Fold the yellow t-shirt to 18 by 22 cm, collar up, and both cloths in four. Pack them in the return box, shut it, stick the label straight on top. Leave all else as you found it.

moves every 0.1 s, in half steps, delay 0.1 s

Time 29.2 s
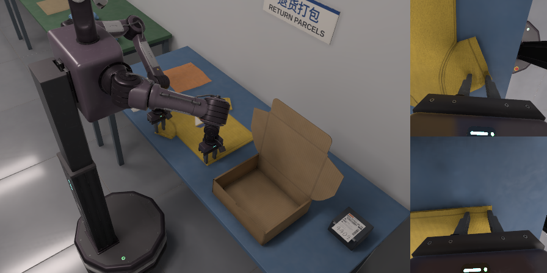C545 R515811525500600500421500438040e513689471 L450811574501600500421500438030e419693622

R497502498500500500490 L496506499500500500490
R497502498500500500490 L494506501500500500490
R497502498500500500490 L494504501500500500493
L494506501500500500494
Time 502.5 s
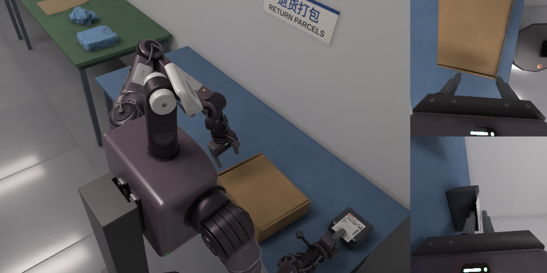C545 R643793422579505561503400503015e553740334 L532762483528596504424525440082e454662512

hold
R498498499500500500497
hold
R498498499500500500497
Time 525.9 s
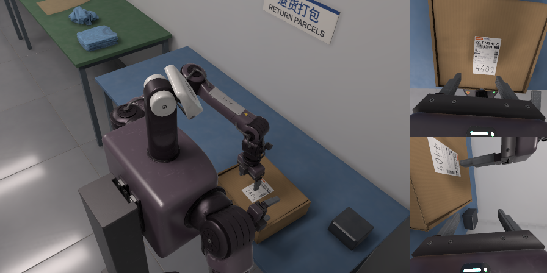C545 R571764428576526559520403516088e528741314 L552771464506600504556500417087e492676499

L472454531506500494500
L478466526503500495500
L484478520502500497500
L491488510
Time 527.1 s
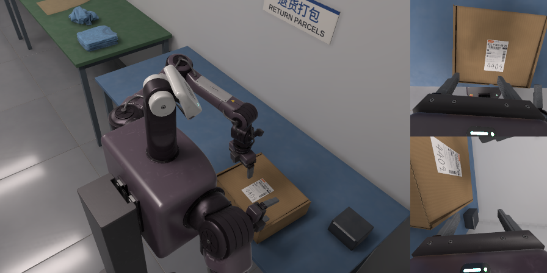C545 R569765426576526559521404516088e526741312 L544762470510599508556501417088e479670504

B449501500
B443501500
B441502500
B444502500
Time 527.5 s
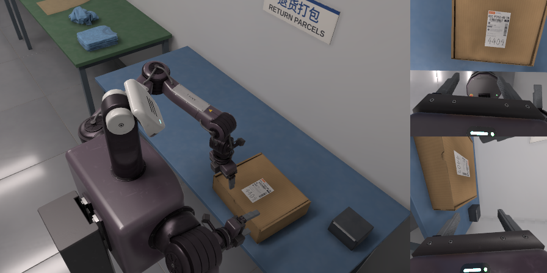C545 R549764410576526559520403515088e509741299 L524761455511599508556501417088e462670491

B451501500
L502502504500500500500 B461501500
L503502502 B473501500
B487500500
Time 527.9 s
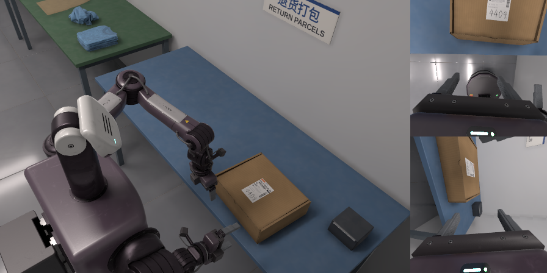C545 R533764398576525559520403515088e492741286 L508761442511599509556501417088e444670477

hold
hold
hold
hold
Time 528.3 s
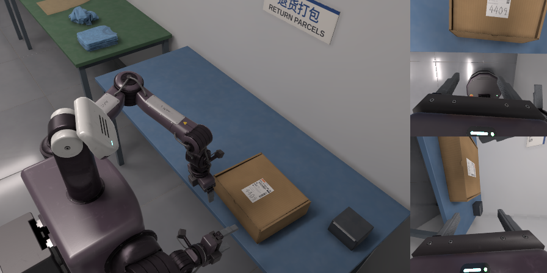C545 R533764398576526559521403516088e489741284 L508762442511599508556501417088e442670475

hold
hold
hold
hold
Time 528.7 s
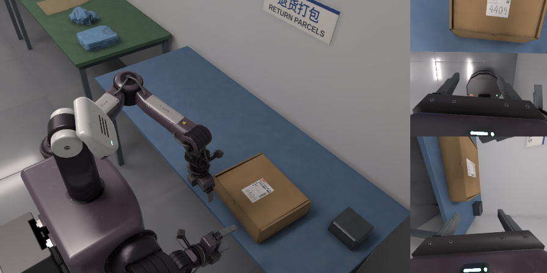C545 R532764397576526559520403516088e489741283 L507761442511599509556501417088e442670475

hold
hold
hold
hold
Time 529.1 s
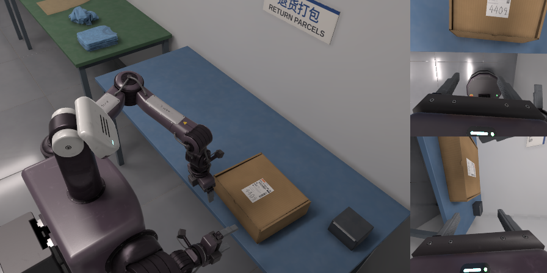C545 R533764398576526559521403516088e489741283 L507762442511599508556501417088e442670475

hold
hold
hold
hold
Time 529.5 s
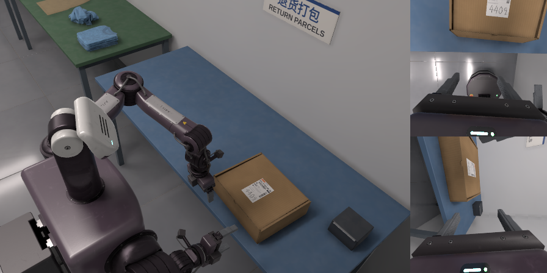C545 R532764398576526559520403516088e489741283 L507762442511599508556501417088e442670475

hold
hold
hold
hold
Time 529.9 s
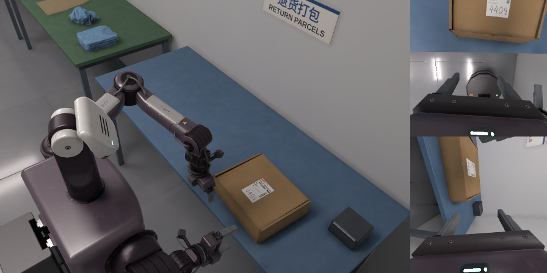C545 R532764398576526559520403516088e489741283 L507762442511599508556501417088e442670475

done
